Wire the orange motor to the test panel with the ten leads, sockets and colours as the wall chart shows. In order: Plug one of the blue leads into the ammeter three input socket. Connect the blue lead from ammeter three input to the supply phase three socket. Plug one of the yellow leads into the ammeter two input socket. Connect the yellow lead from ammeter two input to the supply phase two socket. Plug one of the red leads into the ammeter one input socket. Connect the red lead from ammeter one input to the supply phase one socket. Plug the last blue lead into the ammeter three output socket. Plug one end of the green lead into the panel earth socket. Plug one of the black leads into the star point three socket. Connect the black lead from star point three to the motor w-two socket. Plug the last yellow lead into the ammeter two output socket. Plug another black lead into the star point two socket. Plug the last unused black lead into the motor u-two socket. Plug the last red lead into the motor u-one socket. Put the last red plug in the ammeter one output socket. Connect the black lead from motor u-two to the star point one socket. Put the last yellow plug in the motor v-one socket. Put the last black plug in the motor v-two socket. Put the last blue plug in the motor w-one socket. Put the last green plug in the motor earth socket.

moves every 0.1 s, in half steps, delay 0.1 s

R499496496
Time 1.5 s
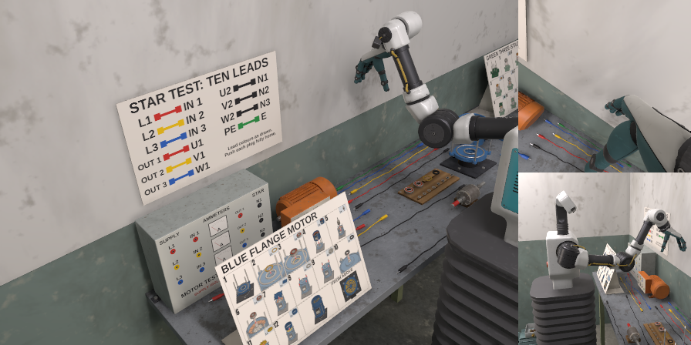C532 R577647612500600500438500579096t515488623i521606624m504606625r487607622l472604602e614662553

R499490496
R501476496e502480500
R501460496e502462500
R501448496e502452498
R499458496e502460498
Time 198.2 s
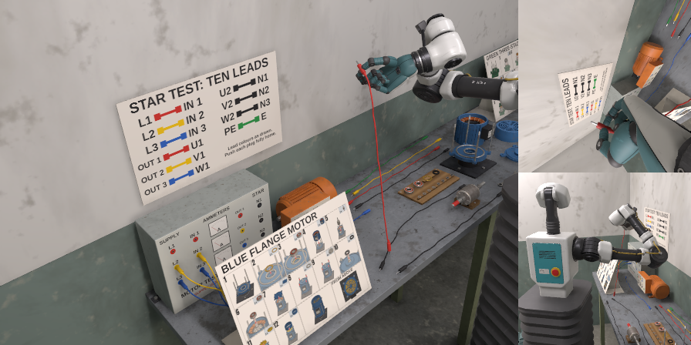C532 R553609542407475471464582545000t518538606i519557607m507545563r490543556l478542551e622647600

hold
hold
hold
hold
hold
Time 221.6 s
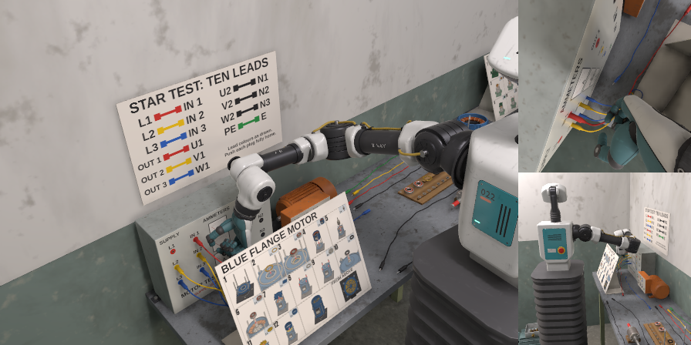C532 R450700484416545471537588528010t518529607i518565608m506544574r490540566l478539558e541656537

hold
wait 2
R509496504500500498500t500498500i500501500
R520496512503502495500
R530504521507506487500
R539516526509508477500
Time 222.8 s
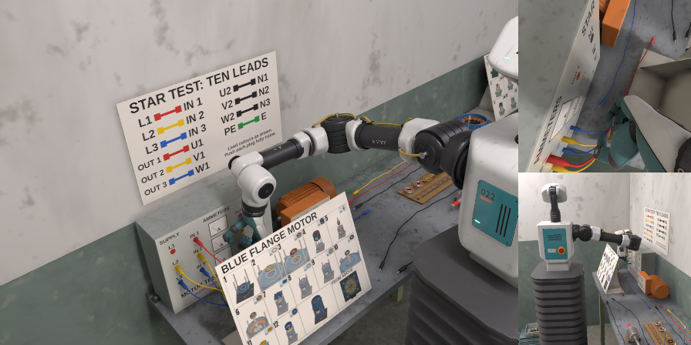C532 R464707494429568484562572531013t518528607i518566608m506544574r490540566l478539559e541652539

R553530539509512465500
R553530541509512465500
R555528542509512467500
R557528542509512467500
R556530544509512467500
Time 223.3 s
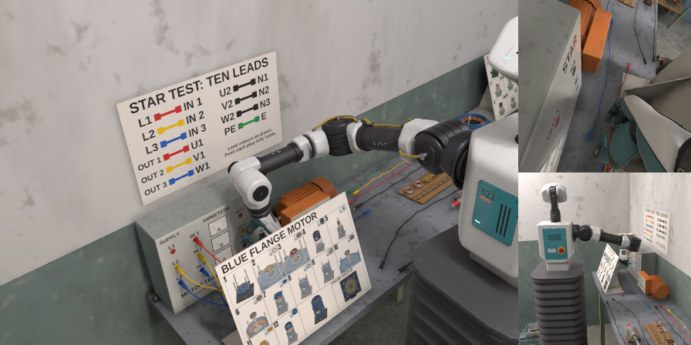C532 R478717505452587497583547529013t518528607i518566608m506544574r490540566l478539559e543654539

R557530542509512467500
R553526539508512471500
R541520531507510477500
R527512520505506485500
R513504507
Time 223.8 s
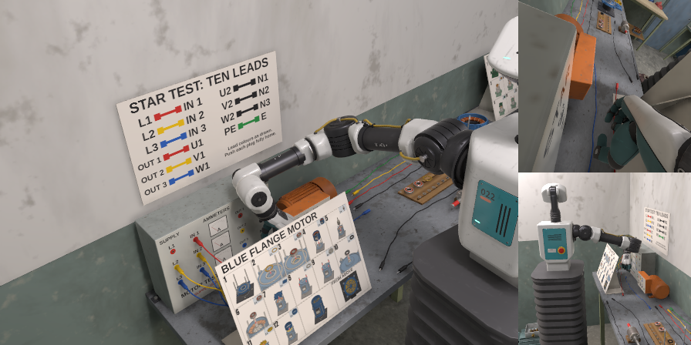C532 R492725517477597507595522522013t518528607i518566608m506544574r490540566l478539559e545656540

hold
hold
B500501499
B503505490
B509513474
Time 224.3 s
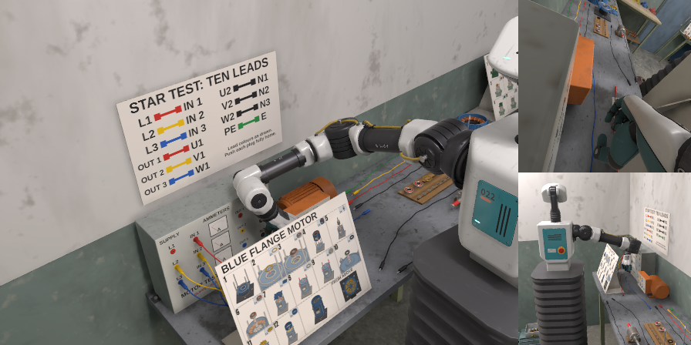C532 R494726518480598508596518521013t518528607i518566608m506544574r490540566l478539559e545657540

B515521456
B519527444
B521530439
B520529440
B517525448
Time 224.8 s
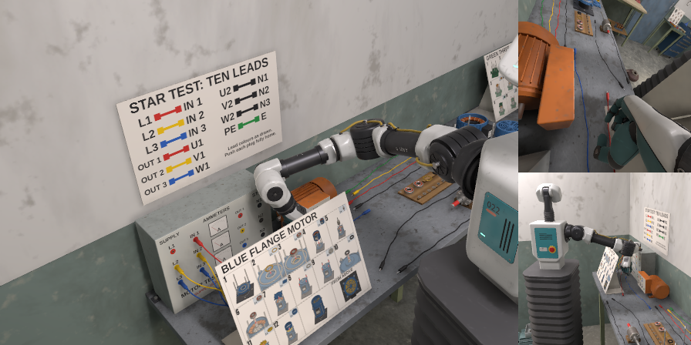C532 R509725522481598512598519503013t518528607i518566608m506544574r490540566l478539559e561657536

B512518462
B507509480
hold
hold
hold
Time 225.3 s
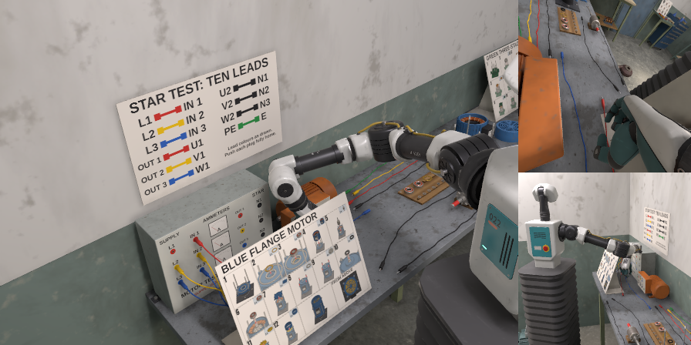C532 R517726524482598513598518494013t518528607i518566608m506544574r490540566l478539559e572657531

R504492493500500500500
hold
hold
R500498498
hold
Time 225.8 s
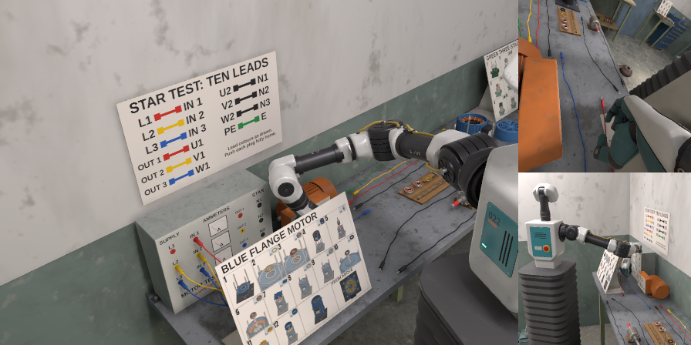C532 R517725524482598513598518494013t518528607i518566608m506544574r490540566l478539559e572656531

hold
hold
R511502498504500499500
R525510499509502496500
R544522503512510492500
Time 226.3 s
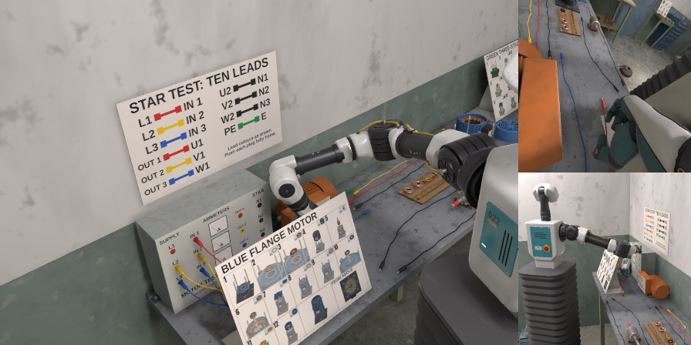C532 R518726524483597515598518494013t518528607i518566608m506544574r490540566l478539559e573656531

R560534504513518488500
R567540502511526488500
R562540494507534487500
R555536489504538489500
R551536482504536489500
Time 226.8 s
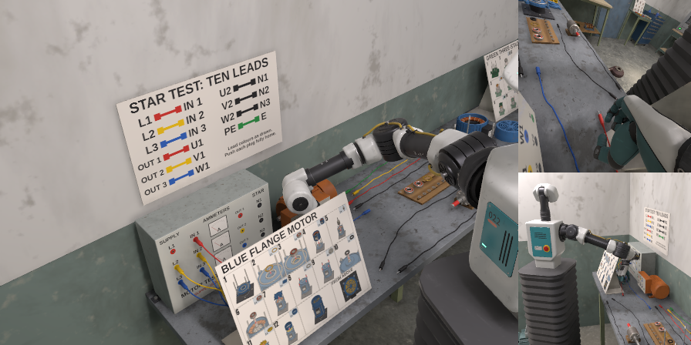C532 R534736525498597525596509474013t518528607i518566608m506544574r490540566l478539559e577657532

R543538480504530489500
R534540483504524491500
R519534488503516495500
R507522493
R501510496
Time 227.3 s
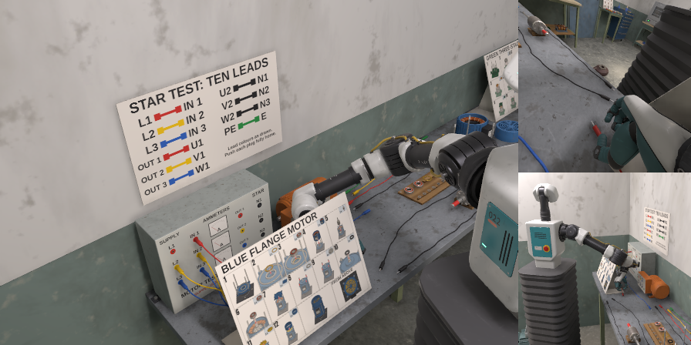C532 R543746522511596527589504454013t518528607i518566608m506544574r490540566l478539559e581667529

hold
hold
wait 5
R498496500
hold
hold
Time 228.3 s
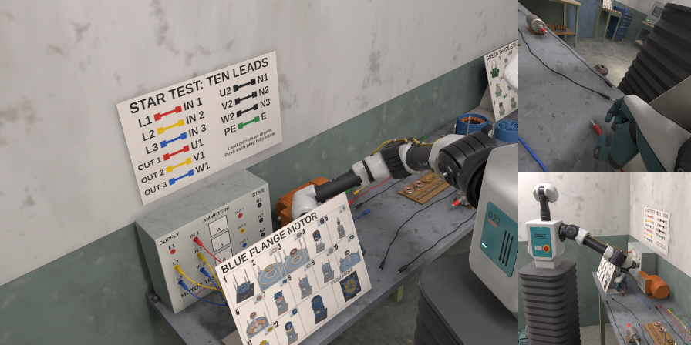C532 R543747522510596527589504454013t518528607i518566608m506544574r490540566l478539559e582669528

R500498498
hold
R502508500
R505524505500502500500
R507532506500504500500
R505530503
R502522500
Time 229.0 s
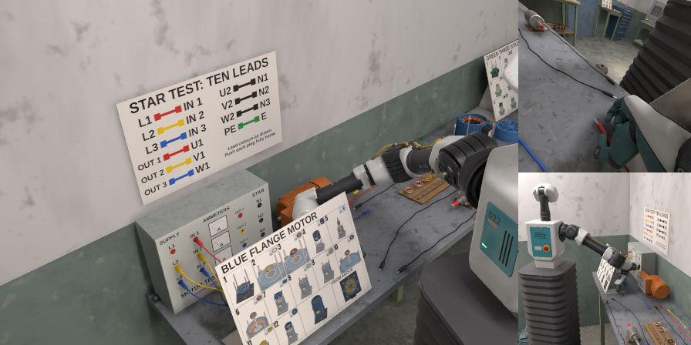C532 R544751523511596527588503453013t518528607i518566608m506544574r490540566l478539559e582672527

R498512498
R498506498
Ri499501500
hold
hold
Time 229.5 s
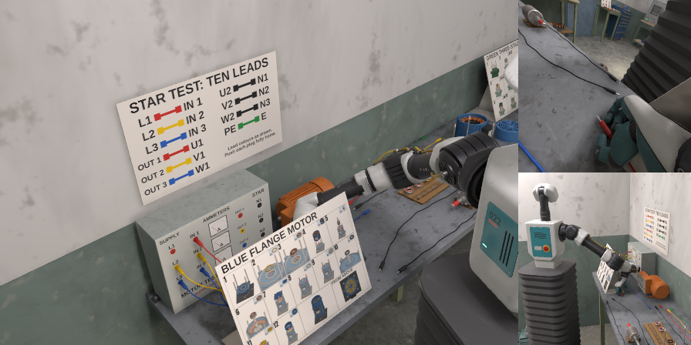C532 R544755523511596527588503452012t518528607i518566607m506544574r490540566l478539559e582675525

Rt500505500i500496501
hold
hold
Rt500502500i500496501
hold
Rt500500499i500497499
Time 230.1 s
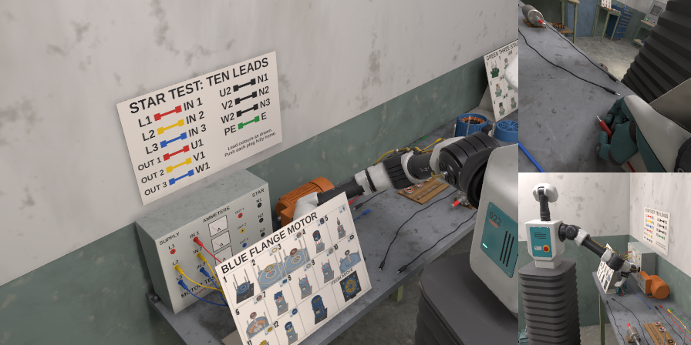C532 R544755523511596527588503452006t518532607i518563607m506544574r490540566l478539559e582675525

Rt501509495i502490495m500500497r500500498l501500498
Rt502516491i503484491r500500497
Rt502514493i503487494m500500497l501501497
Rt501508497i501492497m500500497r500500497
Rt501504499i497495498m500500497r500500497l501500498
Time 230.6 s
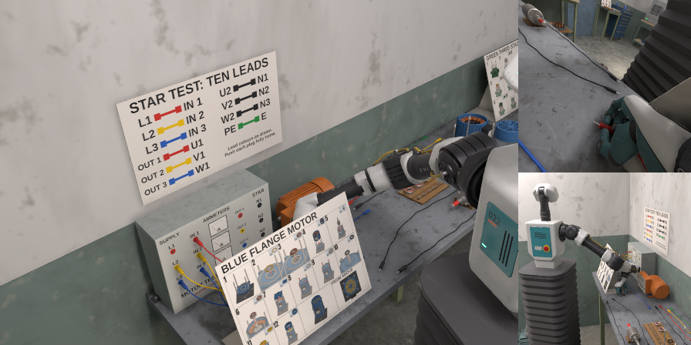C532 R544755523511596527588503452000t518537604i522557606m506544571r490540563l479539557e582675525

Rt501506498i495494497m500500497l500500498
Rt503505498i499494497m500500497r500500497l500500498
Rt502508496i501492496m500500497l500500498
Rt503510495i502491495m500500497r500501497l500501498
Rt502512493i502489493m500500497l500501498
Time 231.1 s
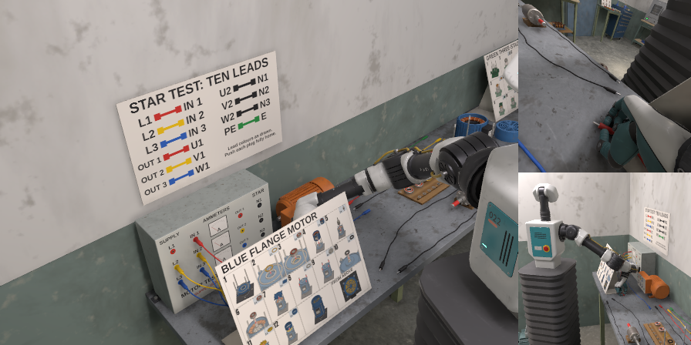C532 R544755523511596527588503452000t518536605i519556606m506544567r491540559l479540554e582675525

Rt503514492i503487492
R500498498t503515491i502485490m500501498r499501499l500501499
Rt502511494i499489493m500501498r499501498l500501499
hold
Rt502513493i502487492r500501499
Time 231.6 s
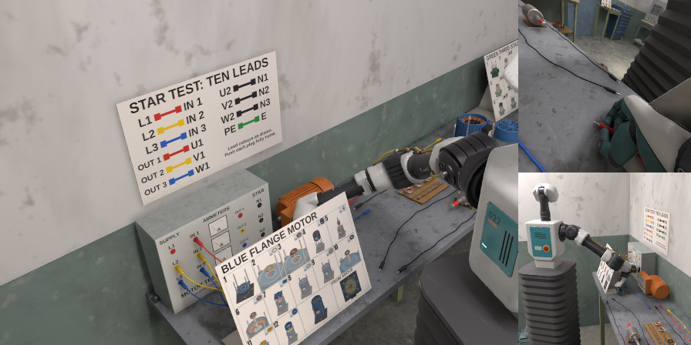C532 R544755523511596527588503452000t518537604i520556606m506545563r490542557l478542552e582675525

Rt502511494i498488492r500502499
Rt503513493i498487491
Rt504515491i502485490r500501500
Rt504515492i502486491
Rt503510495i501489494m500501500r500500499l500500499
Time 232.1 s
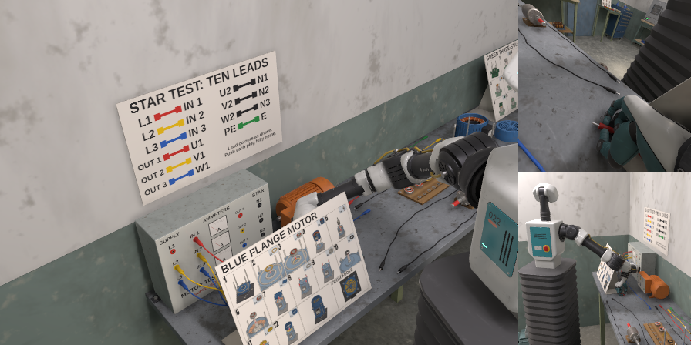C532 R544755523511596527588503452000t518537605i520556606m506545562r490543555l478542551e582675525

Rt503509496i502491495r500500499
Rt502511494i502489493
Rt502512494
Rt502514492i501486490r500500501l500500501
Rt503516491i499484488
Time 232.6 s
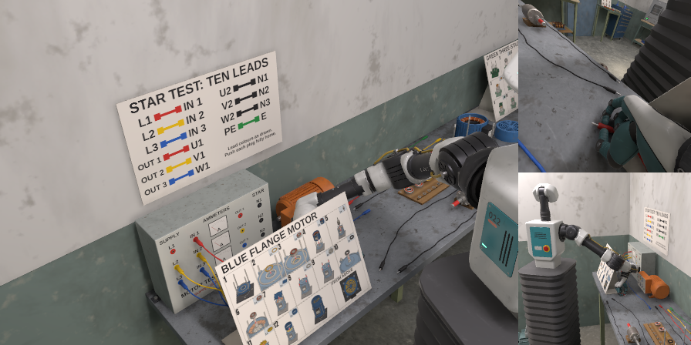C532 R544755523511596527588503452000t519537605i524556607m506546562r490543555l478542550e582675525

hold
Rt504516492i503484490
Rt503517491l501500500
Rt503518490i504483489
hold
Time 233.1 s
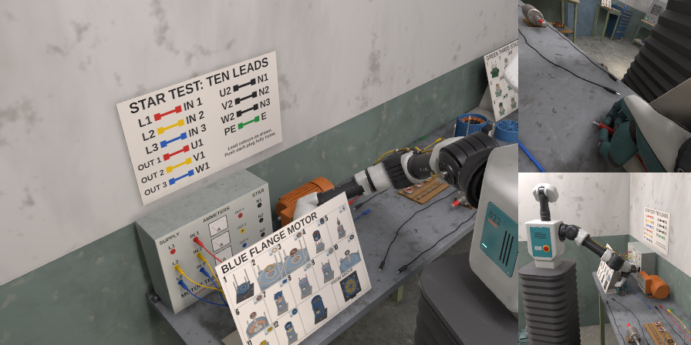C532 R544755523511596527588503452000t519537605i519556607m506546562r490543556l478542551e582675525

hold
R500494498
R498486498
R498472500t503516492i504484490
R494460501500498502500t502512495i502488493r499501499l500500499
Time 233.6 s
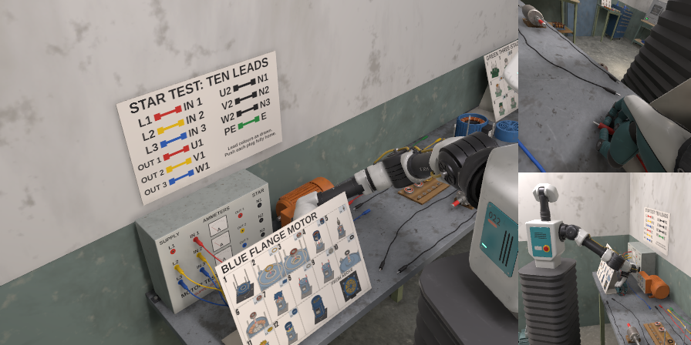C532 R544754523511596527588504452000t519537605i519556607m506546562r490543556l478542551e582674525

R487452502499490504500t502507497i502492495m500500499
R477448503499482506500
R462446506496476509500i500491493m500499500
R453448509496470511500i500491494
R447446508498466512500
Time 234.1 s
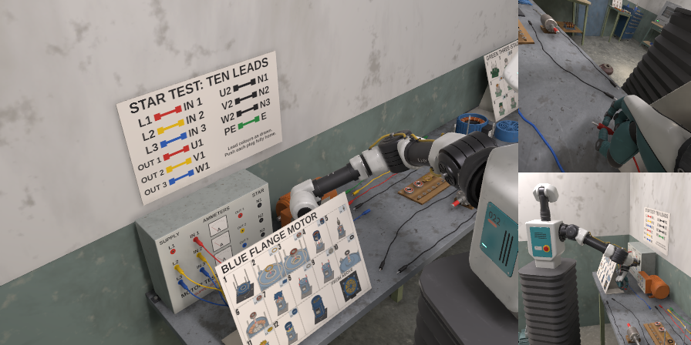C532 R539743525503596527592507463000t519537606i520556608m506546561r489544555l478542550e580664530

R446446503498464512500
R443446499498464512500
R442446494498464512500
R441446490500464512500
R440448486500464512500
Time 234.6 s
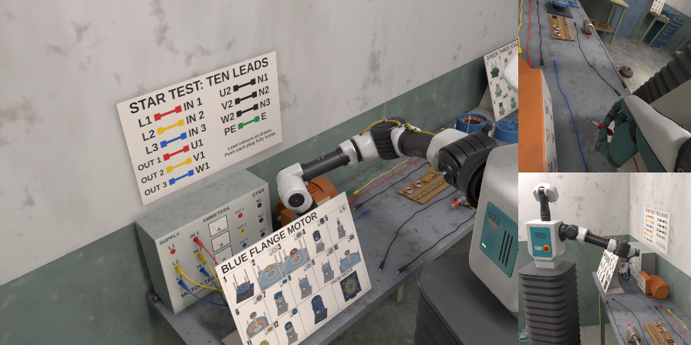C532 R523730525485596522598517493000t520536606i519556607m506545562r489544555l478542550e574655532

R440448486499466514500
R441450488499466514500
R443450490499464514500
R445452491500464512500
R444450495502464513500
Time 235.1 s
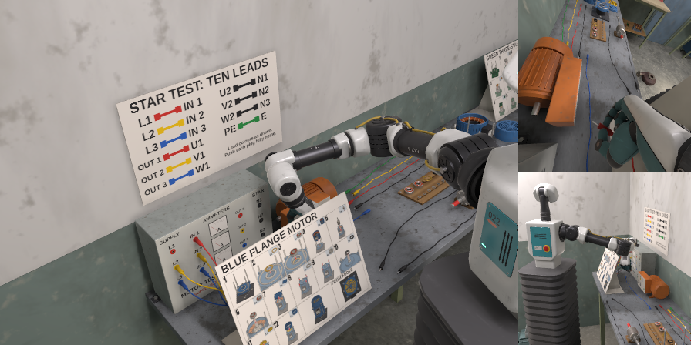C532 R507717522468594513593528524000t520536606i519556607m506545562r489544555l478542550e570653532

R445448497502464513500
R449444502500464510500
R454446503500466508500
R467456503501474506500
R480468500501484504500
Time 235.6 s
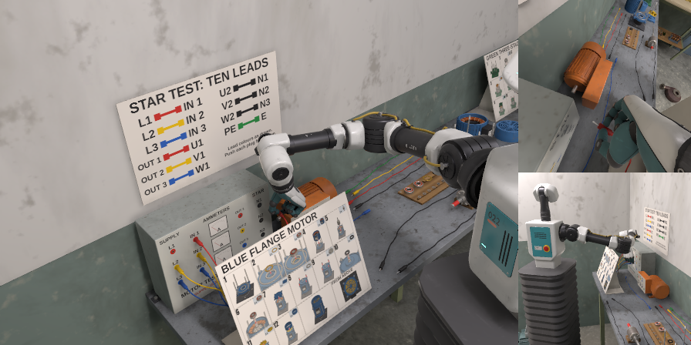C532 R493704522457590501578536551000t520536606i519556607m506545562r489544555l478542550e567650532

R490482498502492502500
hold
hold
Rt500508497r500499501l500500501
hold
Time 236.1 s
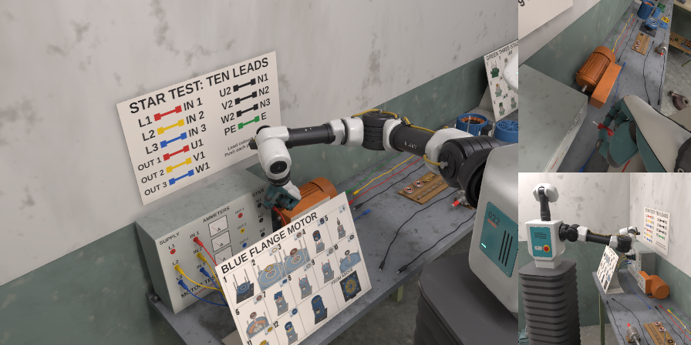C532 R490700523455590498573537558000t520536606i519556607m506545562r489544555l478542550e567648532

hold
R501498496
hold
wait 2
B500499504
B501497516
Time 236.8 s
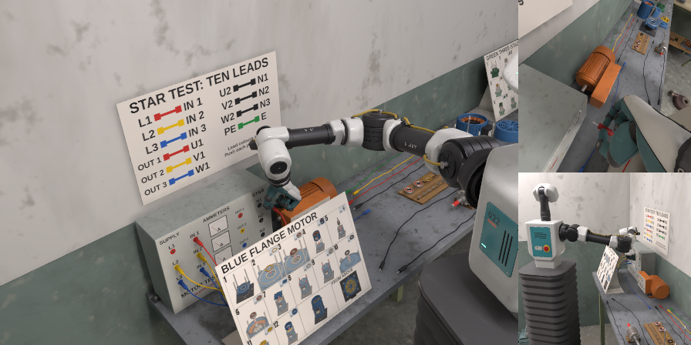C532 R490700522455590498573537557000t519536606i519556607m506545562r490543556l477542551e567649532

B501494531
B502492545
B502489557
B503488565
B503487571
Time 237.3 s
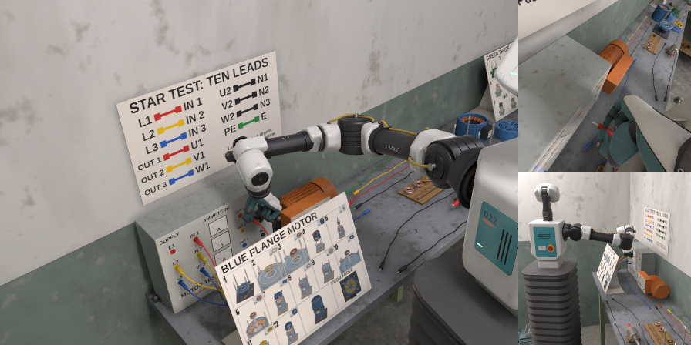C532 R473700507456590492563537568000t519536606i519556607m506545562r490543556l477542551e550649529

B504486572
B503487570
B503488563
B502490554
B502492541
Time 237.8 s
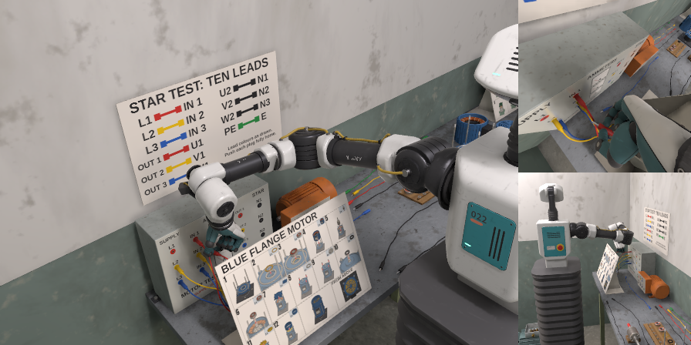C532 R450700476460590481544537582000t519536606i519556607m506545562r490543556l477542551e518649516

B501495526
B500498511
hold
hold
Rt499508496l501500500
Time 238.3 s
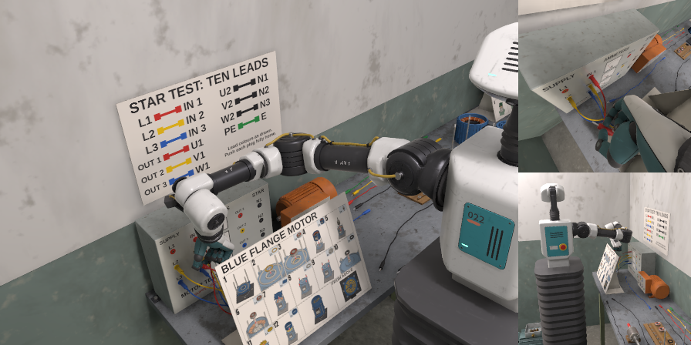C532 R445700467461590478539537584000t519536606i519556607m506545562r490543556l477542551e509649510

hold
hold
hold
hold
hold
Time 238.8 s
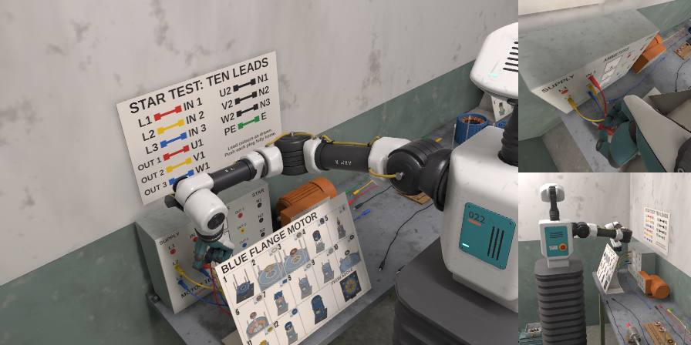C532 R445700468461590478539537584000t518536606i519556607m506545562r490543556l478542551e509649510

hold
hold
hold
hold
hold
hold
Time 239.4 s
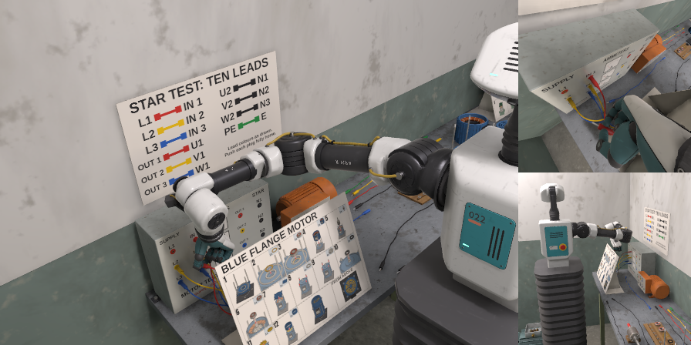C532 R445700468461590478539537584000t518536606i519556607m506545562r490543556l478542551e509649510

R500496498
R496496499498506502500
R488494500497516505500
R481490502494524509500
R474486505491530513500
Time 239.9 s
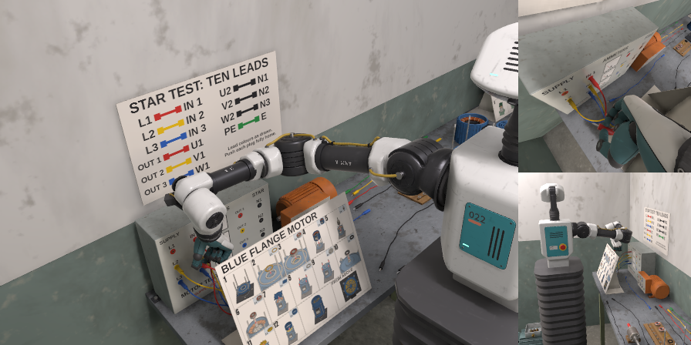C532 R444700468459589479542539582000t518536606i519555607m506545562r490543556l478542551e508650510

R474486507491534514500
R476484505491534513500
R480484506491532513500
R482484507492528511500
R487488505494520509500
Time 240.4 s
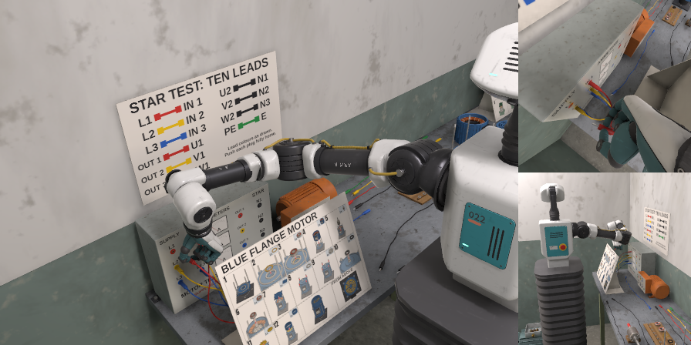C532 R437697470444582487559550564000t518537606i519555607m506545562r490543556l478542551e507652508

R494492501497512505500
R498494500
hold
hold
hold
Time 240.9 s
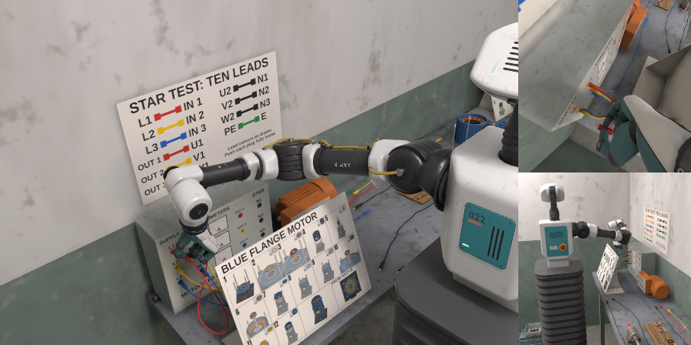C532 R434695471440579490563554556000t518537606i519555607m506545562r490543556l478542551e507652508

hold
hold
hold
hold
hold
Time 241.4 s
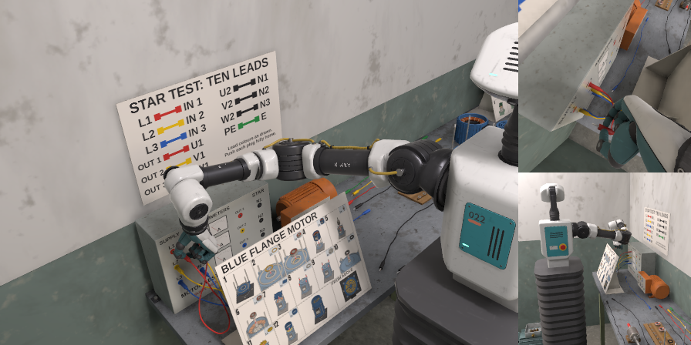C532 R434695471440579490563554556000t518537606i519555607m506545562r490543556l478542551e507652508

hold
hold
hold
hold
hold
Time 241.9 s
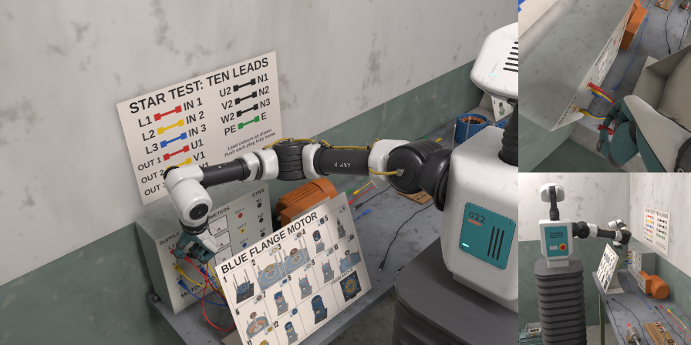C532 R434695471440579490563554556000t517537606i519555607m506545562r490543556l478542551e507652508

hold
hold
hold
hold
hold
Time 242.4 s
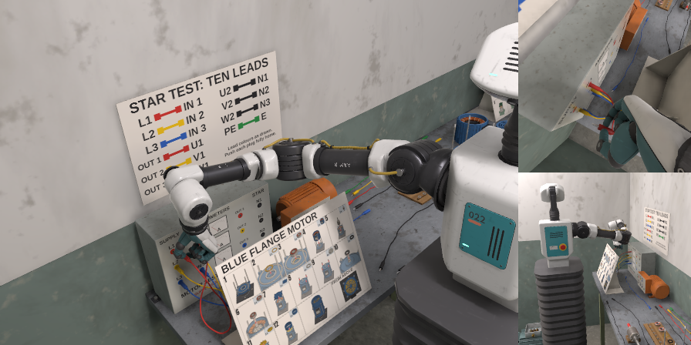C532 R434695471440579490563554556000t517537606i519555607m506545562r490543556l478542551e507652508

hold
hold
R485506521496506497500
R469518541495510497500
R470524539495512495500
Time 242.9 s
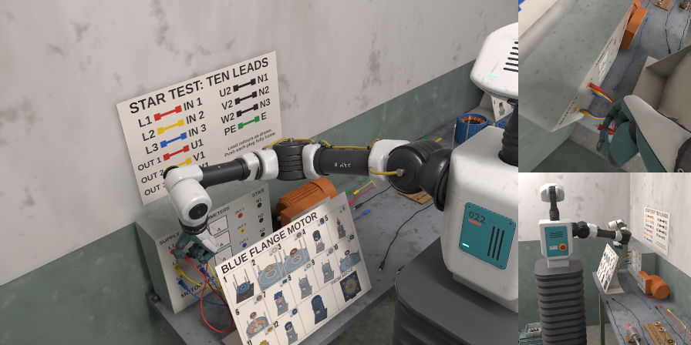C532 R433696473440580491564554554000t517536606i519555607m506545562r490543556l478542551e507652508

R481526525495510497500t502508497
R491522513496508497500t502509496i502491494
R497518505498506498500t502508496i502492495
R500512500
R502506500500502500500
